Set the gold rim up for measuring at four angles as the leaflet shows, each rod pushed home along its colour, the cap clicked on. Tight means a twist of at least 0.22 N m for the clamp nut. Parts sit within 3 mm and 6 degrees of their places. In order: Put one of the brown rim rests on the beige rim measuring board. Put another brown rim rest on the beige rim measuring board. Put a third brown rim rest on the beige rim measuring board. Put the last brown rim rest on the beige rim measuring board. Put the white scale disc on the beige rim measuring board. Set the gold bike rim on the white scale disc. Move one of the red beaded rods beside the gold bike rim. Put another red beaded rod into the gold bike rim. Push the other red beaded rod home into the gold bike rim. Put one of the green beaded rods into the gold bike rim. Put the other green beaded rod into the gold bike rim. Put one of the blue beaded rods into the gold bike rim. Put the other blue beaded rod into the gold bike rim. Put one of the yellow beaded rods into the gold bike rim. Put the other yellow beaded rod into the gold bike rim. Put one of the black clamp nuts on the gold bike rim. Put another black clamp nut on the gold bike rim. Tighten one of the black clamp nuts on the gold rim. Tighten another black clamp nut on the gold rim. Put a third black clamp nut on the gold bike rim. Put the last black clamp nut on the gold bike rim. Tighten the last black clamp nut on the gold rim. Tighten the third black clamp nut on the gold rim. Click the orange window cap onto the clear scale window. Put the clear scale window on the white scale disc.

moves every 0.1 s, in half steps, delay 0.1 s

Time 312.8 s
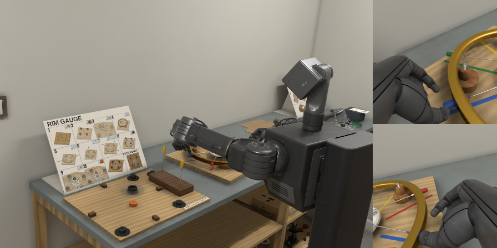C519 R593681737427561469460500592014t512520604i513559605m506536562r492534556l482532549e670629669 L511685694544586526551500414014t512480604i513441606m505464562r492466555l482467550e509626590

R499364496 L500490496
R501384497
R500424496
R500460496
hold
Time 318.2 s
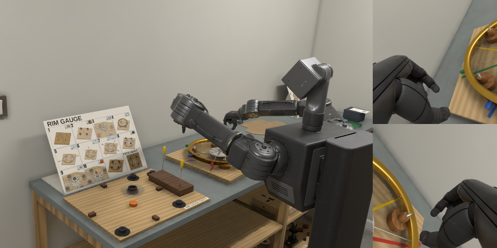C519 R562666730494592539427470561014t512520604i513559605m506536562r492534556l482532550e651620672 L505656688500599516508516402014t512480604i513441606m505464562r492466555l482467550e507606584

hold
hold
hold
hold
hold
B499497505
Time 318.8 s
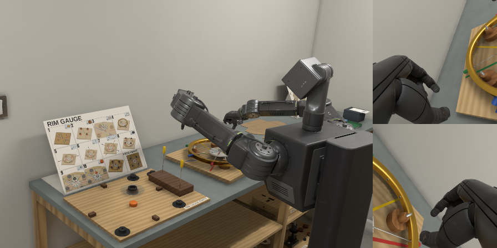C519 R561666730494592539427470561014t513520604i513559605m506536562r492534556l482532550e651620672 L504653688494599516502516401014t512480604i513441606m505464562r492466555l482467550e507604583

B498491513
B496483524
B495476533
B493469542
B492463551
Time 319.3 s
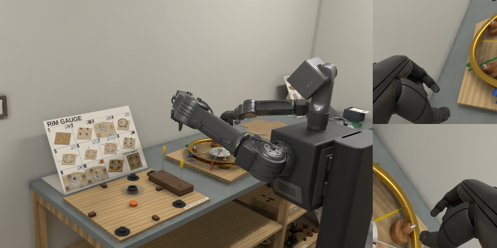C519 R555666729491592538423470556014t512520604i513559605m506536562r492534556l482532550e649620676 L501653682493599516509516402014t512480604i513441606m505464562r492466555l482467550e511604579

B491457559
B491452566
B491447572
B490444578
B490441582
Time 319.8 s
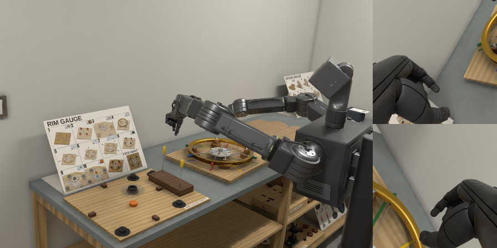C519 R537666723483592535412470537014t512520604i513559605m506536562r492534556l482532550e642620692 L495653664490599514531516406014t512480604i513441606m505464562r492466555l482467550e527604567

B490439584
B489437586
B489437586
B489438586
B490439584
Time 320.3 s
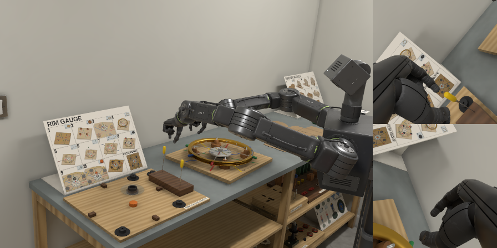C519 R517666708473592529405470509014t512520604i513559605m506536562r492534556l482532550e626621710 L494653640486599510558516420014t512480604i513441606m505464562r492466555l482467550e553604556

B490442581
B490445576
B491449571
L503498497 B491453564
B492458557
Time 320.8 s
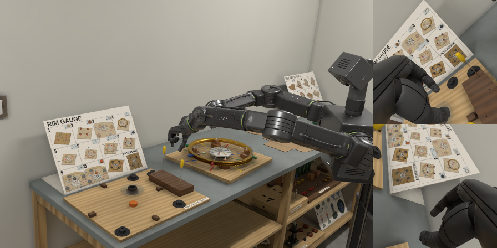C519 R503666690466592520406470483014t513520604i513559605m506536562r492534556l482532550e607621721 L499653619484599506577516439014t512480604i513441606m505464562r492466555l482467550e579604554

B493464549
B494471541
B495478531
B496485521
B498492511
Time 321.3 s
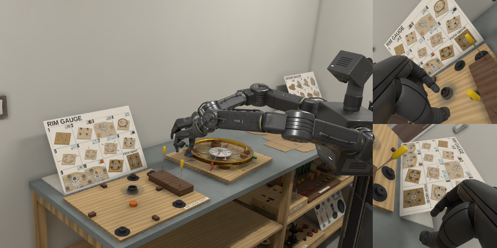C519 R497666679464592515410470469014t513520604i513559605m506536562r492534556l482532550e594620726 L504653608483599504586516451014t512480604i513441606m505464562r492466555l482467550e595604556

hold
hold
R502498495503500501500 L503500497498502501500
R499492486513498506500 L507500495490508506500
R495484472528494510500 L508500493481516512500
